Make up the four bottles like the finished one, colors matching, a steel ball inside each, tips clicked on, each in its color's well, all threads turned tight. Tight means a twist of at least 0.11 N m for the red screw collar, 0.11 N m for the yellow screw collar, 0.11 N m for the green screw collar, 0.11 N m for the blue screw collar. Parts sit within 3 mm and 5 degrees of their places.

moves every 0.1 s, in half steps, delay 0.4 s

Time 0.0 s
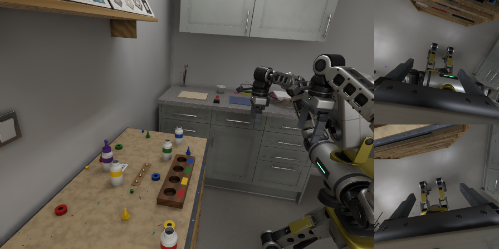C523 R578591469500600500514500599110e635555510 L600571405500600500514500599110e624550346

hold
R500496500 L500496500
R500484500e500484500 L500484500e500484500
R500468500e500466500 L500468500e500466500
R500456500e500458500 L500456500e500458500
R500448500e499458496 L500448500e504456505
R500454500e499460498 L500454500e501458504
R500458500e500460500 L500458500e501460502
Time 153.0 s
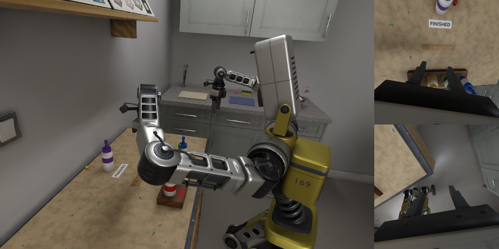C523 R545604540500600500547500588060e615567538 L463604429492598515532488594051e486572355

L450500512522450494500
L450498512522450492500
L450498512523452490500
L451498511523452490476
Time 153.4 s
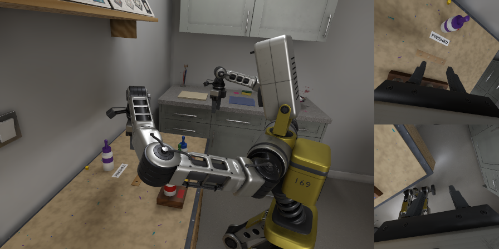C523 R545604540500600500547500588060e615567538 L451604432486596526493473596051e486573354

L451498511524452487500
L450498512525452486500
L450498512525454486500
L450498512527456485500
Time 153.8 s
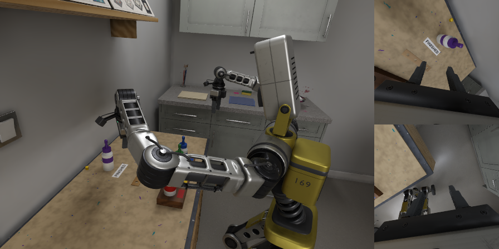C523 R545604540500600500547500588060e615567538 L442604434481592535461461583051e485575355

L451498511528456483500
L451498511527456482500
L451498511528456481500
L450500512528458481500
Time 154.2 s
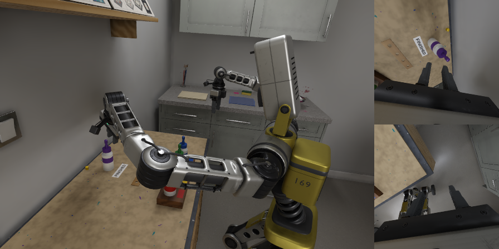C523 R545604540500600500547500588060e615567538 L429603437476586545428453551027e484576356

L450502512528460478500
L450510512528460478500
L451534511530460476500
L453560510530464476500
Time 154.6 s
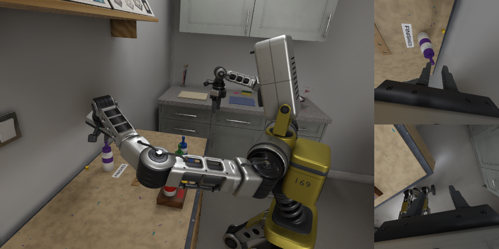C523 R545604540500600500547500588060e615567538 L418603439471579554410458513027e483579360

L457580508527468479500
L463590509524472482500
L470594508521478484500
L474590504516482488500
